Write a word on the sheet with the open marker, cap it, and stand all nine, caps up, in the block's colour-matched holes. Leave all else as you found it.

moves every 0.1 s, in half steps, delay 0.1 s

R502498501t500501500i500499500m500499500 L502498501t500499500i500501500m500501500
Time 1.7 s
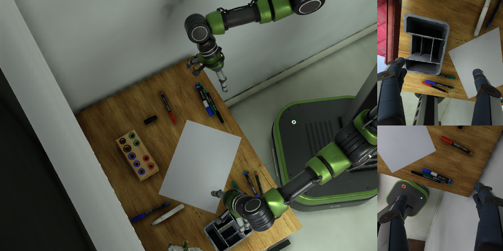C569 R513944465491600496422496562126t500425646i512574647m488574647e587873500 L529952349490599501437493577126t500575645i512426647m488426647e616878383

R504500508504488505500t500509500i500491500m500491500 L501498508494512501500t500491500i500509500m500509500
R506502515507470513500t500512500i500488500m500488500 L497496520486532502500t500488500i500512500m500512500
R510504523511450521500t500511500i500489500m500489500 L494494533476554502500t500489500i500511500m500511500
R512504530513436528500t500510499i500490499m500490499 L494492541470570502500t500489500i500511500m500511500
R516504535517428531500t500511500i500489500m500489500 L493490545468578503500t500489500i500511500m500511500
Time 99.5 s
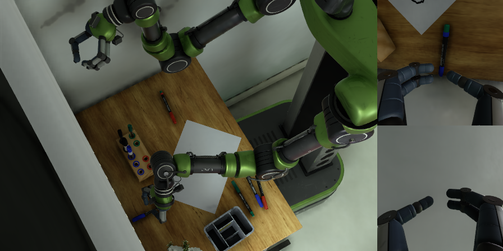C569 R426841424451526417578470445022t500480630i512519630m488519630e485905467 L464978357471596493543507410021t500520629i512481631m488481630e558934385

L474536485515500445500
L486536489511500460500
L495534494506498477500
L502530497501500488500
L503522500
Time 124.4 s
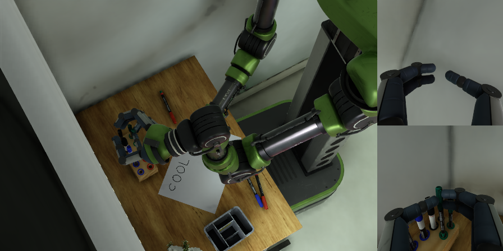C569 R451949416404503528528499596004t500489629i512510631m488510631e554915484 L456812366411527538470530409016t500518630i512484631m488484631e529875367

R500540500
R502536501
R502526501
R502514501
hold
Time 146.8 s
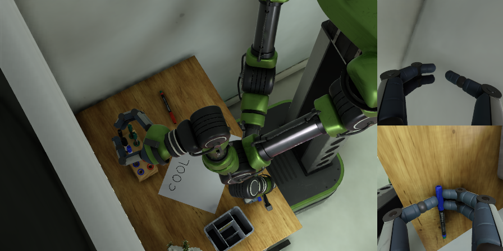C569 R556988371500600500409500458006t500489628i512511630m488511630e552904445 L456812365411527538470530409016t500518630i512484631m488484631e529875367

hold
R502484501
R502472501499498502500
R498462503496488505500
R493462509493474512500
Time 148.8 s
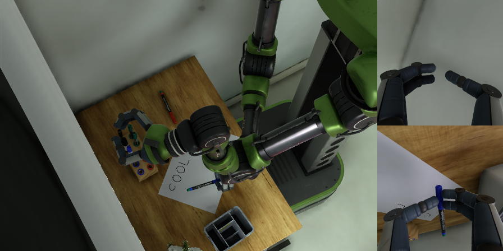C569 R519974381479596482549494413004t500489628i512511630m488511630e554911460 L456812365411527538470530409016t500518630i512484631m488484631e529875367

R416456513554438519500
R418454514556440519500
R421452514556442519500
R421450514559444518500
R422448513561444520500
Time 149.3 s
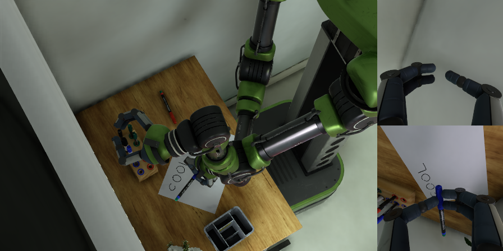C569 R500965385468594509580532450004t500489628i512511630m488511630e551908454 L456812365411527538470530409016t500518630i512484631m488484631e529875367

R425448512564446519500
R427450512564448519500
R429450510564450519500
R429452510566452519500
R431456510568452520500
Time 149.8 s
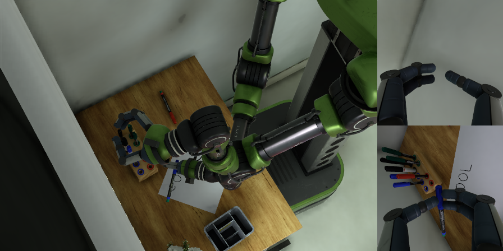C569 R483953387447578534584554505004t500489628i512511630m488511630e549907452 L456812365411527538470530409016t500518630i512484631m488484631e529875367

R433458508568454520500
R437464509570454521500t500504499i500494497m500495498
R439466506571454520500
R444472507572456521500
R447478507572458521500
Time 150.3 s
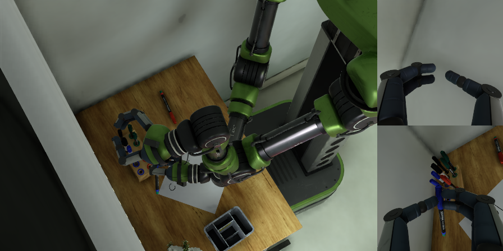C569 R468944389424546545565547560005t500489629i512510630m488511630e547908455 L456812365411527538470530409016t500518630i512484631m488484631e529875367

R452486506572458521500
R455490506572458521500
R462500506571460523500
R468508505565464520500
R482520504545476514500
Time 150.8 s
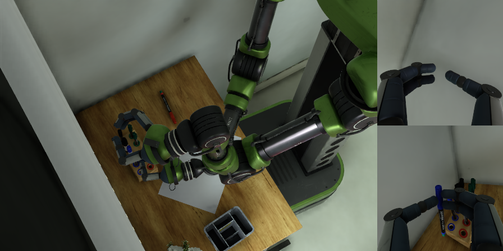C569 R457941389407510535536512593004t500489629i512510630m488510630e547911463 L456812365412527538470530409016t500518630i512484631m488484631e529875367

R493526502522488507500
R499522502
hold
hold
hold
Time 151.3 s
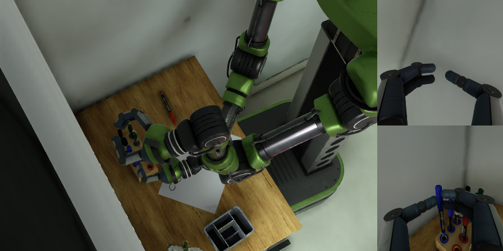C569 R455945389404501528528499596004t500489629i512510630m488510630e547911463 L456812365411527538470530409016t500518630i512484631m488484631e529875367

R503498502
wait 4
R500502503500500497500
R500506503499500494500
R502508504
R502508504498500496500
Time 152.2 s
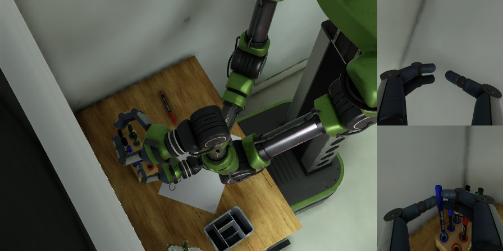C569 R455946389404503528528499596004t500489629i512510630m488510630e547911464 L456812365412527538470530409016t500518630i512484631m488484631e529875367

R502508501
R502508501
hold
hold
hold
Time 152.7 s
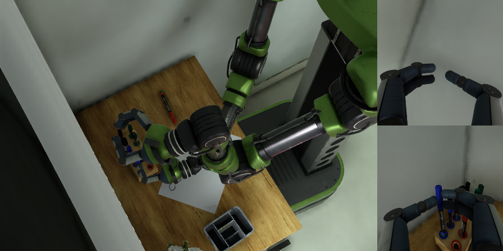C569 R455948390404504528528499596004t500489629i512510630m488510630e547911463 L456812365411527538470530409016t500518630i512484631m488484631e529875367

R502512501
R502526501
R502538501
R502540501
R500536503
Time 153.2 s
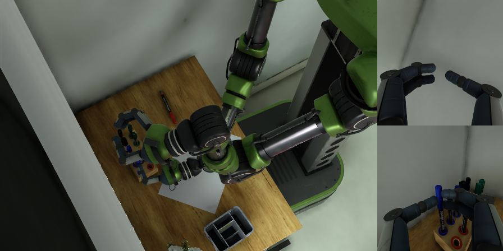C569 R455954390404504528528499596004t500489629i512510630m488510630e545910460 L456812365411527538470530409016t500518630i512484631m488484631e529875367

R500526503
R500514503
hold
hold
hold
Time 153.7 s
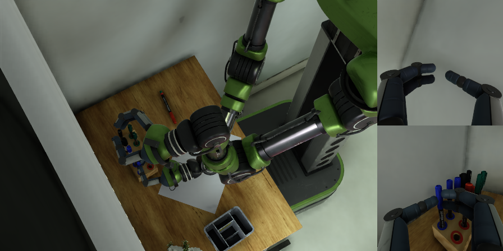C569 R455957390404504528528499596004t500489629i512510630m488510631e544908458 L456812366411527538470530409016t500518630i512484631m488484631e529875367

Rt500503499i500497499m500498499 Lt500503500i500496500m500496500
Rt500500499i500499500m500499500
Rt500498500i500502500m500502500 Lm500497500
Rt500497500i500503500m500503500
Rt500496500i500504500m500505500
Ri500504500
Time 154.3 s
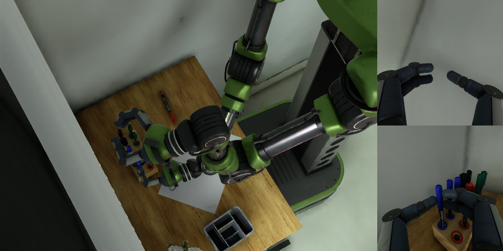C569 R455957390404504528528499596010t500486629i512513631m488513631e544908458 L456812365411527538470530409023t500520630i512480631m488480631e529875367

hold
hold
R508494499t500499501
R521490496
R535484491
R545480492497500498500
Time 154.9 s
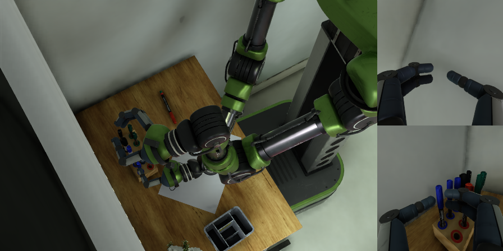C569 R457956389404504528528499596016t500483630i512516631m488516631e545909459 L456812365412527538470530409023t500521630i512480631m488480631e529875367

R551480497483506492500
R554486509460514479500
R557494521443522469500 L503508510498502499500
R557500531431526461500 L502526520495504496500
R556504541429528457500 L503554538492508494500
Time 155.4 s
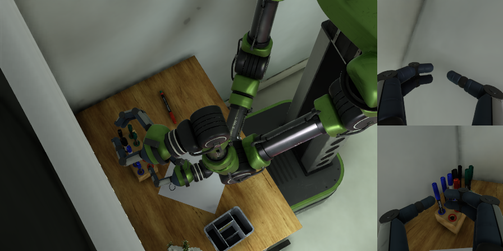C569 R467954389407519532534514593016t500483630i512516631m488516631e550911463 L456812366412527538470530409023t500521630i512480631m488480631e529875367

R555508550430530456500 L505582555486510492500
R554512557433530456500 L509604570481512488500
R553516562434532454500 L511618577478514486500
R552518566436532452500 L511622580479516484500
R553520569437532451500 L513624578478516483500
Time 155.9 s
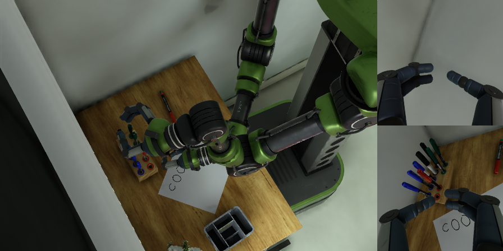C569 R480958401431568526565542563016t500483630i512516631m488516631e556915481 L457833379418539542464522409023t500521630i512480631m488480631e539890378

R553520572438534452500 L514624577477516484500
R556522574440536450500 L515624578477518484500
R559520577443536450500 L517624576477518484500
R561520578444538451500 L518624578477518484500
R563520579446540453500 L521624574477516484500
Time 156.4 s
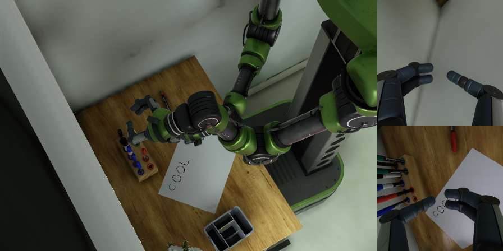C569 R493963416466594501591532525016t500483630i512516631m488516631e564915501 L460861395429556543455511411023t500521630i512480631m488480631e554902389

R565520579447542451500 L521624574477518484500
R570518580447542451500 L522626573477518484500
R574516578448544452500 L523626571475520486500
R578514576452548455500 L524626570475520486500
R582514574454550454500 L527626567475520486500
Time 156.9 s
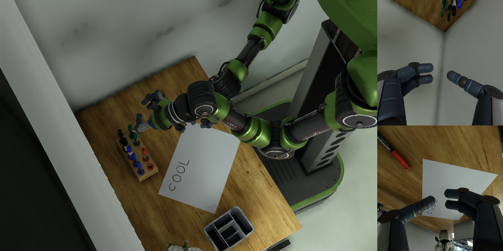C569 R508968433496594467599499486016t500483630i512516631m488516631e581908519 L464889411442571540444501417023t500521630i512480631m488480631e570909395

R586512572456552456500 L528628565474520488500
R588512569456554456500 L529630563474520488500
R591510566459556458500 L529630563473520489500
R592508561462558460500 L530630562475522490500
R582506551467554467500 L530630559475522490500
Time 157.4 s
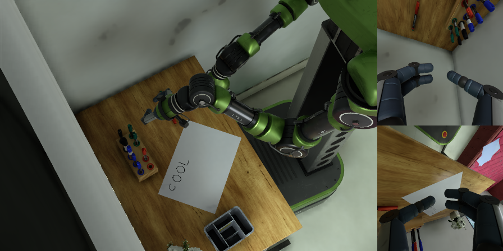C569 R525970446506579440583462458016t500483630i512516631m488516631e601898526 L470914424454582534433493426023t500521630i512480631m488480631e579912397

R566504539474544475500 L531632555475524490500
R544502524484530482500 L531632552475524490500
R524502511 L530636549475524490500
L528636545475524490500
L526638541473526492500
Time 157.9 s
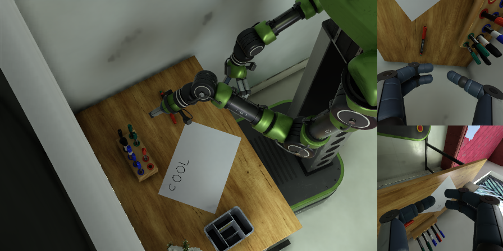C569 R538970454499567425558440445016t500483630i512516631m488516631e619887522 L477947437467592522419484443023t500521630i512480631m488480631e586914398

R500500500500500500500 L525630537475526493500
L522618530479524494500
L517592521485518496500
L510568510492510497500
L504540501
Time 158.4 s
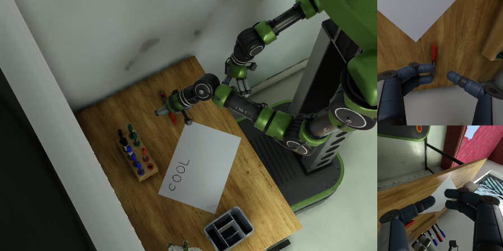C569 R538971454499567425558440445016t500483630i512516631m488516631e619887522 L482973444474596512410481461023t500521630i512480631m488480631e585913400

L501520498
hold
L501500498
hold
hold
hold
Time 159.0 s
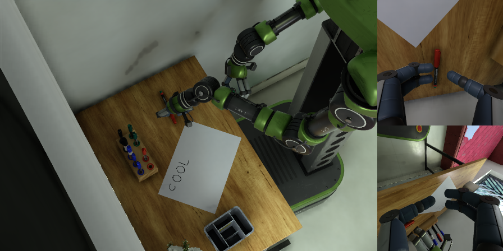C569 R538971454499567425558440445016t500483630i512516631m488516631e619887522 L482977444475596512410481461023t500521630i512480631m488480631e585913401

hold
R501500498 L500500497
hold
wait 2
L500518497490498480500
L498536499481496462500
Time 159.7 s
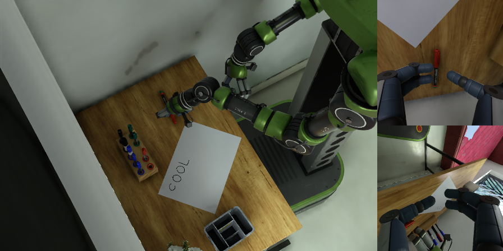C569 R538971454499567425558440445016t500483630i512516631m488516631e619887522 L482977444475596512410481461023t500521630i512480631m488480631e585913401

L496550499480496457500
L497552500484498465500
L498542499
L501526498496500492500
L504512498
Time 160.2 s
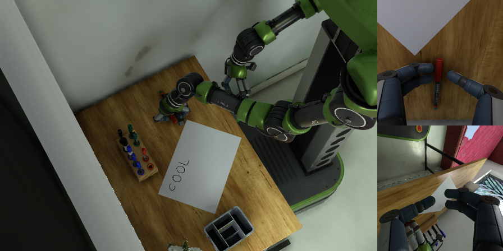C569 R538971454499567425558440445016t500483630i512516631m488516631e619887522 L481987443499600500408499461023t500521630i512480631m488480631e570907409

L504504498
hold
hold
Lt500496500i500504500m500504500
R501500498 Lt500495500i500505500m500505500
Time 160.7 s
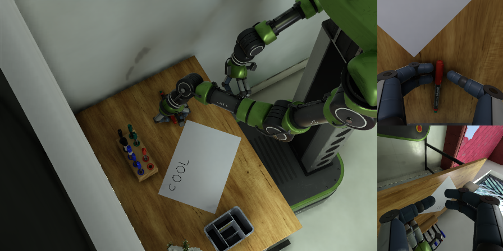C569 R538971454499567425558440445016t500483630i512516631m488516631e619887522 L482988443499600500408499461022t500520630i512481631m488481631e570907409

Lt500495500i500505500m500505500
Lt500495500i500505500m500505500
Lt500495500i500505500m500505500
Lt500495500i500505500m500505500
Lt500499500i500501500m500501500
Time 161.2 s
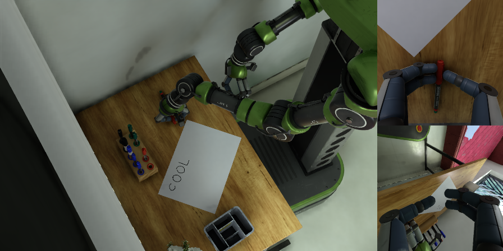C569 R538971454499567425558440445016t500483630i512516631m488516631e618887523 L482988443499600500408499461009t500513630i512487631m488487631e570907409

Lt500497497i500502498m500502498
Lt500495496i500504497m500504497
Lt500493495i500505497m500506497
hold
hold
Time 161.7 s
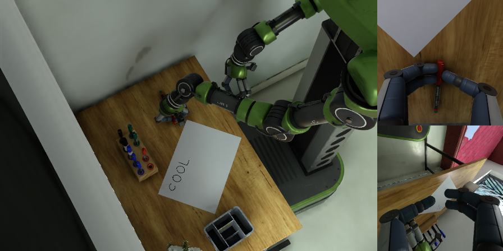C569 R538971454499567425558440445016t500483630i512516631m488516631e618887523 L482988443499600500408499461003t500509627i512489630m488489630e570907409

Lt500497500i500505498
hold
L501492498
L501480498t500496499i500505497m500505497
L501466498505494496500
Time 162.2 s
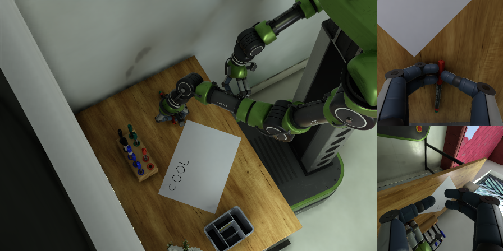C569 R538971454499567425558440445016t500483630i512516631m488516631e618887523 L482987443499600500408499461003t500510628i512489630m488489630e570907409

L502456497513484493500t500495497i500504498m500504498
L503454492524468486500t500497498i500503500m500503500
L507458488537452478500t500500503i500500503m500500503
L508462483547440473500t500500504i500502503m500502503
L511464483552434469500t500501502i500499501m500499501
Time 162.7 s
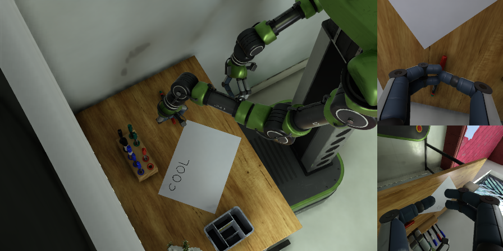C569 R538971454499567425558440445016t500483630i512516631m488516631e618887523 L483978442508598521422519441000t500506629i512494630m488494630e570908405

L512466481552436469500t500497498i500503499m500503499
L509476485536456477500t500493496i500505497m500505497
L506486492520478488500
L504496498505494496500t500497499i500502499m500502499
Lt500501500i500501500m500501500
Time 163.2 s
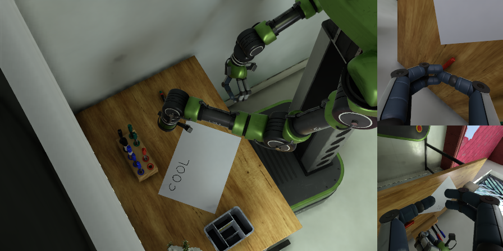C569 R538971454499567425558440445016t500483630i512516631m488516631e618887523 L484973440512588547447545429000t500503628i512496630m488496630e569909401

L501500498t500501500
L500498500500500500500i500501500m500501500
Lt500499500
hold
hold
hold
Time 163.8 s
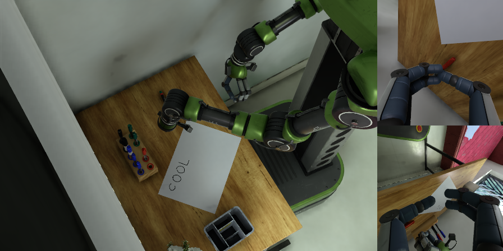C569 R538971454499567425558440445016t500483630i512516631m488516631e618887523 L484973440512588546447545428000t500505629i512495630m488495630e569908401

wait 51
L500496503493510512500
L498494506483522525500t500502500i500498500m500498500
L494492511473534538500t500508500i500492500m500492500
L493492512467542545500t500514501i500487500m500487500
L495494513463546550500t500514500i500487500m500487500
L497498510462550552500t500509500
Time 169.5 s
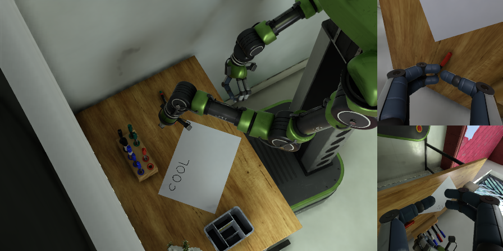C569 R538971454499567425558440445016t500483630i512516631m488516631e618887523 L483972442499595530425520437010t500514629i512487630m488487630e577911402

L500506510463550550500
L502516507466548544500
L504526505477534530500
L502528501
L501522498
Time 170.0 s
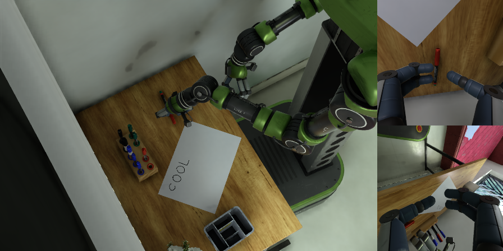C569 R538971454499567425558440445016t500483630i512516631m488516631e618887523 L482975443475596511408481465023t500520629i512480630m488480630e586913400

hold
hold
hold
hold
L497518500492496481500
L496536502484490462500
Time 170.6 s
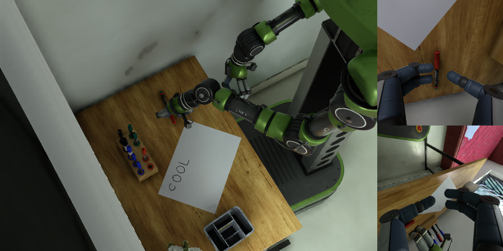C569 R538971454499567425558440445016t500483630i512516631m488516631e618887523 L482977443475596511408480466023t500520629i512480630m488480630e585913401

L496550502482490455500
L497550500485492463500
L501540498492496478500
L501526498
hold
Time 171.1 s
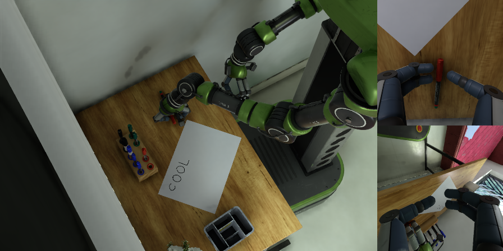C569 R538971454499567425558440445016t500483630i512516631m488516631e618887523 L482987443499600500408499462023t500520629i512480630m488480630e571908408

hold
hold
L502500501
hold
Lt500496500i500504500m500504500
